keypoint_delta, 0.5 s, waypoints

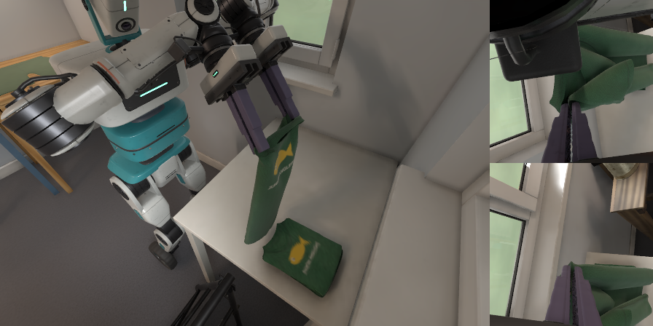R 24 285 323, 41 68 -60, -58 71 41, 5. L 99 285 430, 47 70 -54, -57 71 41, 4. Base. Camera 1507, -1 72 70, 100 1 0

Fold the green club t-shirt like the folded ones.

R499500500499504501504497498 L499500499504497500499503504 B500500500
